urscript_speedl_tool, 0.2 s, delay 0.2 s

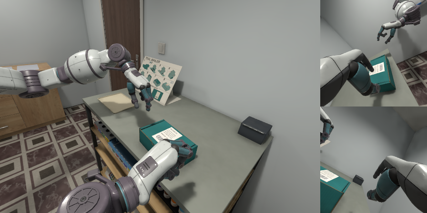R 78 341 296, 64 61 47, 49 -79 36, 31, tips 21 23 154, 22 93 155, 9 55 93. L -64 326 589, 16 98 -12, -77 20 61, 31, tips 22 -22 153, 21 -94 155, 9 -54 93. Base. Camera 509, 3 48 88, 100 -5 0

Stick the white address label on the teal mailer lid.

speedl(in_tool([0.000, 0.000, 0.000, 0.00, 0.00, 0.00]), a=5) # right
rq_move(189) # right
set_thumb([0.000, 0.000, 0.000]) # right
set_index([0.000, 0.000, 0.000]) # right
set_middle([0.000, 0.000, 0.000]) # right
speedl(in_tool([0.000, 0.002, 0.000, 0.00, 0.00, 0.00]), a=5) # left
rq_move(188) # left
set_thumb([0.000, 0.000, 0.000]) # left
set_index([0.000, 0.000, 0.000]) # left
set_middle([0.000, 0.000, 0.000]) # left
set_base([0.000, 0.000, 0.00])
